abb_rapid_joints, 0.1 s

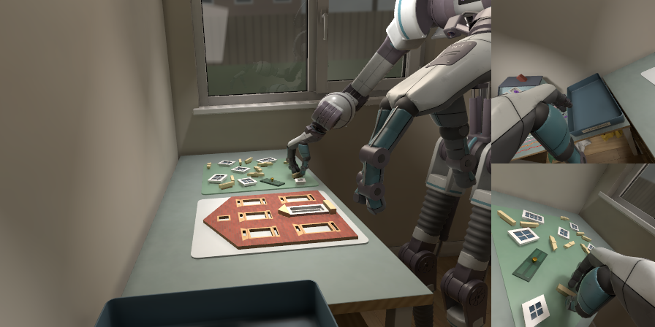R joints 6 51 -33 125 5 -106 111, 409 -368 38, 0 -1 -100, 35 -94 1, 18, tips 22 39 153, 29 77 155, 6 77 154. L joints 32 58 -15 102 52 -73 19, 673 483 282, 0 0 -100, -100 0 0, 119, tips 21 13 152, 30 -130 154, 6 -130 154. Torso joints 569. Base. Camera 977 780 418, -28 -92 -26, -95 30 -5
T_ROB_R: MoveAbsJ [5.8,50.9,-33.0,125.1,5.5,-106.1,110.9], vmax, fine, tool0;
T_ROB_R: g_MoveTo 18.1;
T_ROB_R: Set_thumb [21.6,38.6,153.0];
T_ROB_R: Set_index [29.4,77.2,154.7];
T_ROB_R: Set_middle [5.7,77.2,154.2];
T_ROB_L: MoveAbsJ [32.0,58.2,-14.9,102.2,51.9,-73.2,19.1], vmax, fine, tool0;
T_ROB_L: g_MoveTo 119.0;
T_ROB_L: Set_thumb [21.4,13.5,151.9];
T_ROB_L: Set_index [30.0,-129.6,153.6];
T_ROB_L: Set_middle [5.8,-130.1,154.5];
Set_torso [569.1];
Set_base [0.0,0.0,0.0];

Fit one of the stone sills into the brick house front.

T_ROB_R: MoveAbsJ [5.6,50.6,-33.2,124.5,5.1,-105.5,111.1], vmax, fine, tool0;
T_ROB_R: g_MoveTo 10.1;
T_ROB_R: Set_thumb [21.6,42.2,153.1];
T_ROB_R: Set_index [29.4,71.5,154.7];
T_ROB_R: Set_middle [5.7,73.6,154.2];
Set_base [0.0,-0.1,0.0];
